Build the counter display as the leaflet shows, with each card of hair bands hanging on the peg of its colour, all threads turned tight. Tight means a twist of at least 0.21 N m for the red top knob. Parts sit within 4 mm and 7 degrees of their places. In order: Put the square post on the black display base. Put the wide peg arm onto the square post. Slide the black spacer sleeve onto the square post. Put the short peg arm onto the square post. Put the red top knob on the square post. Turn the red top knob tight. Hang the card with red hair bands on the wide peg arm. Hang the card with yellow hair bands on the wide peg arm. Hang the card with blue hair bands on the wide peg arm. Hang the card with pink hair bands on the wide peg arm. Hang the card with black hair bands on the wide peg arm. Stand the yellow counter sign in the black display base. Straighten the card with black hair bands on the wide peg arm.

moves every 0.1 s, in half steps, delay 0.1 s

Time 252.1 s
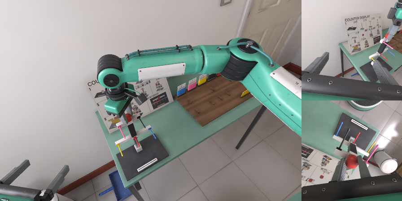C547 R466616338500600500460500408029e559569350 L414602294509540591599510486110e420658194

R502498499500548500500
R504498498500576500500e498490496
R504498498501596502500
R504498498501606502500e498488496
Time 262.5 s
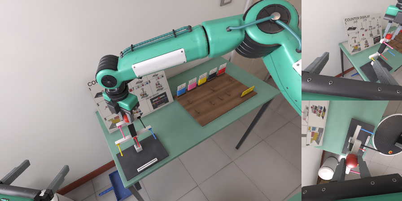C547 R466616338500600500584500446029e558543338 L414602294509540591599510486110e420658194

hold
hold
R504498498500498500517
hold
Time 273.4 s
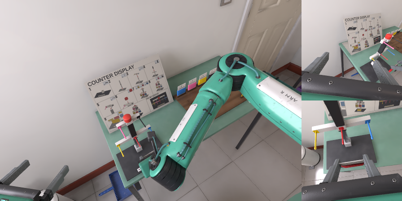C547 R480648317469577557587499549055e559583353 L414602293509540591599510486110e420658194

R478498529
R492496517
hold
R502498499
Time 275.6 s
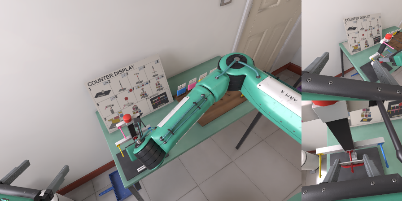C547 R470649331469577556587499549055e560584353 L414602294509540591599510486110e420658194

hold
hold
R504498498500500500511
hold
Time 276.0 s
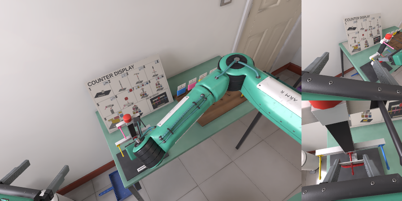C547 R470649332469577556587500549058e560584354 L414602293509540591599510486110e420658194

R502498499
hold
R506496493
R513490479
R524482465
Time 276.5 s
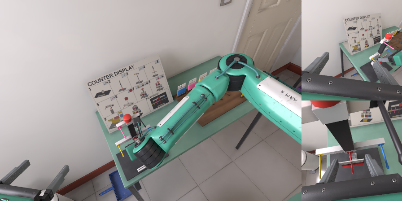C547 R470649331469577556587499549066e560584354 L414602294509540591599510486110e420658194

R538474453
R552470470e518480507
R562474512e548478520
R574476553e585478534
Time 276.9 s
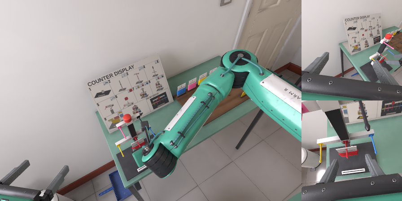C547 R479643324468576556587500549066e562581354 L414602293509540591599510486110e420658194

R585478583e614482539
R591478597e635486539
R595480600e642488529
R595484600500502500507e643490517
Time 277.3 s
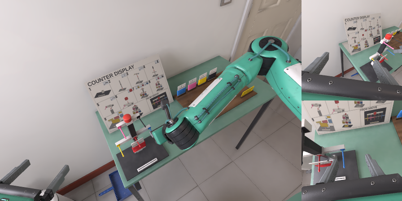C547 R497639342468577556587500549066e585577362 L414602294509540591599510486110e420658194

R593488601e640494506
R593494601e639506498
R594498603e632508487
R594502603e626508479
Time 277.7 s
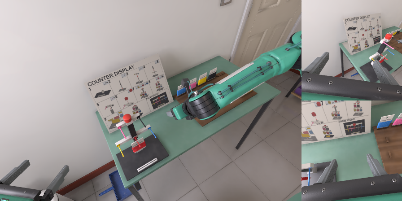C547 R516637364469577556587500549073e616576364 L414602293509540591599510486110e420658194

R593504601
R593504601
R593506601e592516466
R594506603e580510464
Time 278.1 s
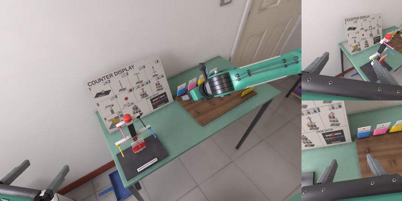C547 R536639387469577556587500549073e642579358 L414602294509540591599510486110e420658194

R594506603e570508465
R594506603
R593506601499502498500
R586512600
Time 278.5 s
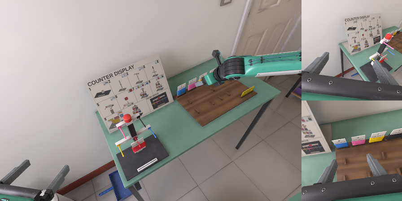C547 R556641409469577556587500549073e659581350 L414602294509540591599510486110e420658194

R574520598e516510491
R554532592e495510504
R527544580e477516517
R504546557e465518524
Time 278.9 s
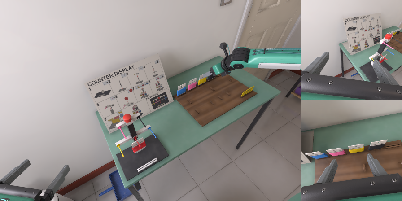C547 R570646430470578555588500548073e663584348 L414602294509540591599510486110e420658194

R494536536e470512520
R492522517
hold
hold
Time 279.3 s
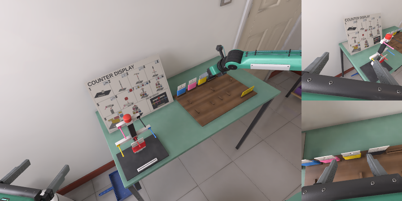C547 R570654438470578556588499548073e658587351 L414602294509540591599510486110e420658194

hold
R499498498
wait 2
R499498498
hold
R499498498
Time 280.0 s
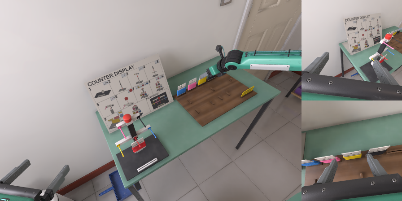C547 R569654437470577556588499548073e657587352 L414602294509540591599510486110e420658194

hold
hold
R496510506500500500495
R491522515
R488530523
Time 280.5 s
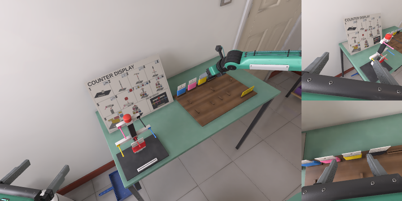C547 R569655438470577556588499548072e657587352 L414602294509540591599510486110e420658194

R486532524
R487528521
R491522515
R497512508
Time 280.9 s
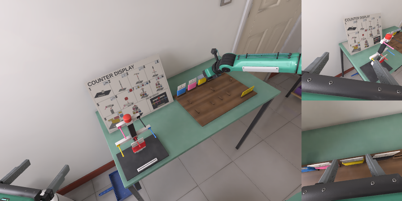C547 R566662443470578555588499548068e651591355 L414602294509540591599510486110e420658194

hold
hold
R501498497501500502492
hold
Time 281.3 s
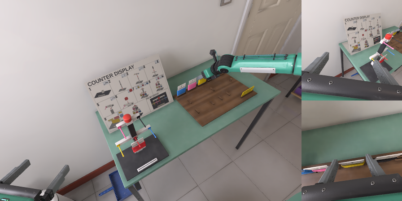C547 R565663444470578556588499548068e649591356 L414602294509540591599510486110e420658194

R502498499500500500492
R500496500500500500492
R499498498
R501498497500500500492
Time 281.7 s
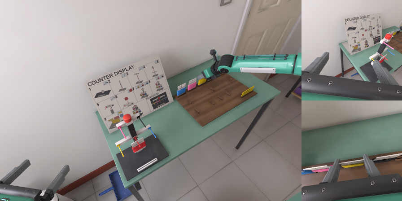C547 R565663445470577556588500548056e650592356 L414602294509540591599510486110e420658194

hold
hold
R501496497
R501488497
R499476498
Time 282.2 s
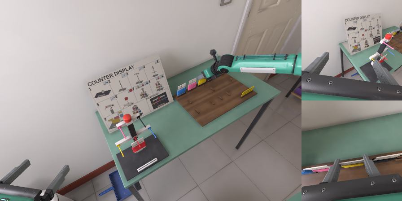C547 R565663444470577556588500548055e650592356 L414602294509540591599510486110e420658194

R499472498
R502472499e496486502
R502482499
hold
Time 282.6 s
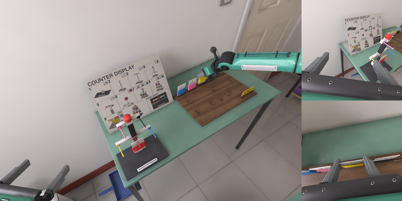C547 R565659444470577556588500548055e650589356 L414602294509540591599510486110e420658194

hold
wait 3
R504496498
hold
hold
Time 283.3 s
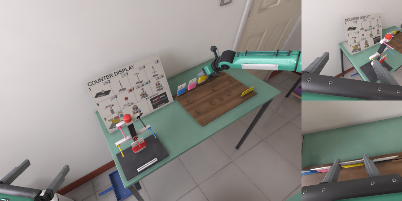C547 R565658444470577556588500548055e650589355 L414602294509540591599510486110e420658194

hold
R507492486
R514484472
R523470448
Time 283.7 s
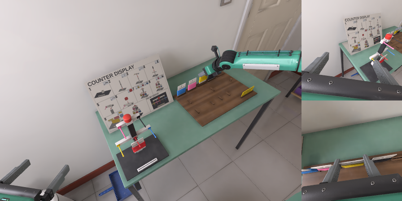C547 R566657443470577556588500548055e651589355 L414602294509540591599510486110e420658194

R523460424
R504464400e546486471
R476474386e527488482
R449486385e503490497
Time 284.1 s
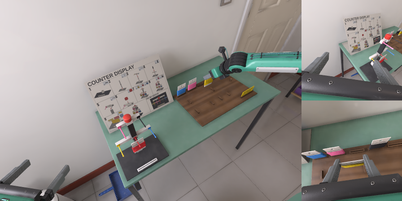C547 R568650425470577556588500548055e662586349 L415602293509540591599510486110e420658194

R432496386500498500500
R426500388
R427498386
R427498386e450496531
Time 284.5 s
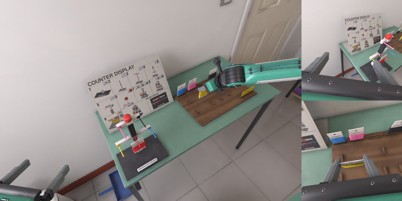C547 R554649401469577556588499548055e661585349 L414602294509540591599510486110e420658194

R428500387e435496535
R428500387e425498538
R429500389e410500538
R428498387e399498538
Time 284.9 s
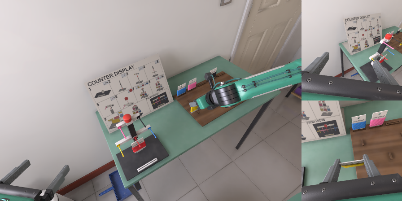C547 R539649377469577556587500548055e648585356 L414602294509540591599510486110e420658194

R428498387e386502535
R427500390e378506530
R426500393e366506522
R423498394e354508512
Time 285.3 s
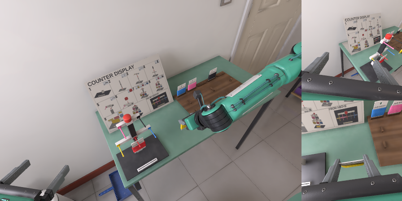C547 R523649354469577556587499548055e624585364 L414602294509540591599510486110e420658194

R419498396e352512502
R414500400e348512488
R410498406e352510476
R406498411e357518465
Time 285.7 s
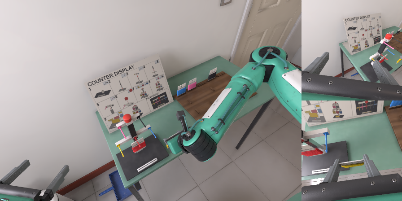C547 R507648334469577556587499548055e591587364 L414602294509540591599510486110e420658194

R401498415501498502500e366516454
R397498421e373510445
R396498428e386512441
R398496442e405514444
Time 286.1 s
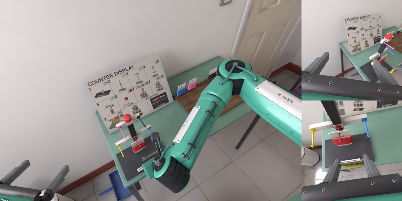C547 R482648314469576557587499549055e561590354 L414602294509540591599510486110e420658194

R406498461e425508448
R422496493
R442498521
R463496534
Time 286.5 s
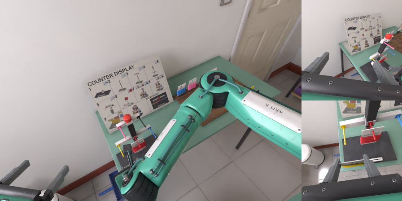C547 R463648308469577556587499549055e544592343 L414602293509540591599510486110e420658194

R479498531
R493498518
hold
hold
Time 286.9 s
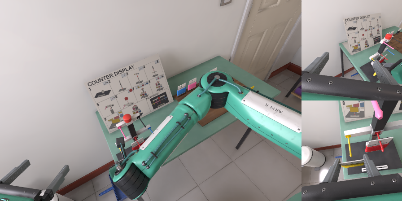C547 R458649313469576556587500549055e544592343 L414602294509540591599510486110e420658194

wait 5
R504498500
hold
hold
hold
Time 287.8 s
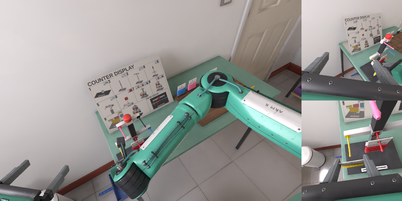C547 R458649314469576556587500549055e545592344 L414602294509540591599510486110e420658194

R497498508
R491498515
R491498519
R493498518500498500500e503494503
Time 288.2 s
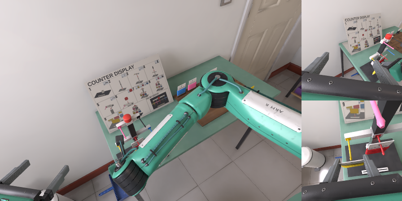C547 R457649316469577556587500549055e545592344 L414602293509540591599510486110e420658194

R492498521
R488498523
R488500523
R490500517
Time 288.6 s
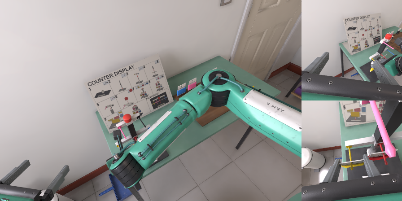C547 R454649321468577556587499550055e546591345 L414602293509540591599510486110e420658194

R498498510
hold
hold
R502498499
R502498499500500500511
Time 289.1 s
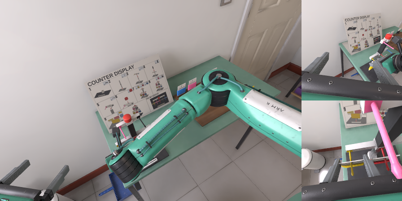C547 R453649323468577556587500550055e546592345 L414602293509540591599510486110e420658194

hold
hold
hold
R503498497
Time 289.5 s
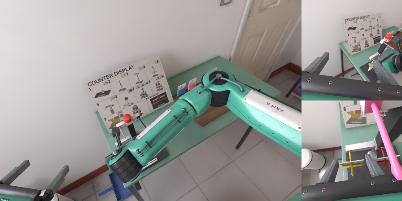C547 R453649323468577556587499550066e546592345 L414602294509540591599510486110e420658194

R510494487
R519488474
R533478457e497488497
R549470452e503478501
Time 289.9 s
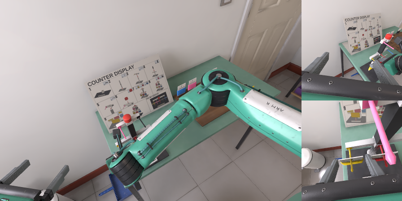C547 R455648320468577556587499550066e546592345 L414602294509540591599510486110e420658194

R569468478
R586474517
R601474549
R610476570e612482560
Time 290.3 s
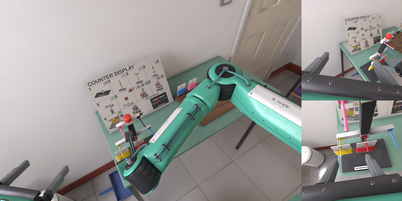C547 R468642316468576556587500550066e553588349 L414602293509540591599510486110e420658194

R608480581e625478556
R605486589499502498507e632484546
R598490597e640492539
R592492604e644498528
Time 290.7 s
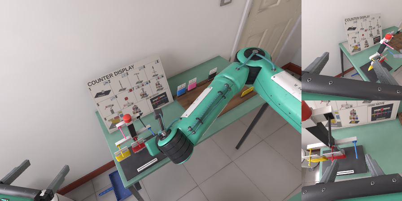C547 R491638332468577556587500550069e579584361 L414602293509540591599510486110e420658194

R584498610e639502517
R576504613e630506506
R571506615500502500500e624504498
R569508616e611506490
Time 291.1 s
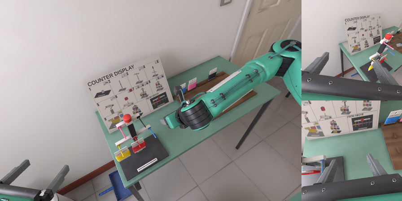C547 R508638356469577555587500550073e609584365 L414602294509540591599510486110e421658194

R567506617e598508485
R568504619e590506482
R568506619
R565510618
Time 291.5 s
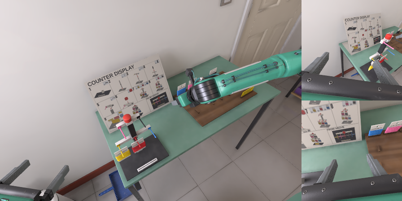C547 R523640381469577555587500549073e631585362 L414602293509540591599510486110e420658194

R554520612
R540528605e519514494
R520538590500502500500e495512502
R505546570
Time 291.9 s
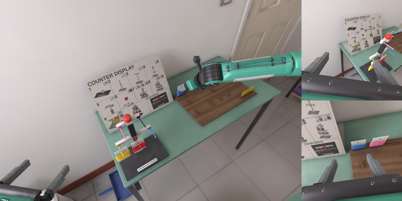C547 R534644406469578555587500549073e642588359 L414602294509540591599510486110e420658194

R494542546
R492528526
R493512510
R498502501
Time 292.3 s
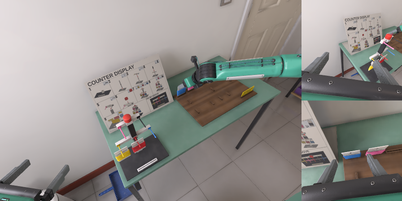C547 R534653418470578555588500548073e638592360 L414602294509540591599510486110e420658194

hold
hold
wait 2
R498498496
hold
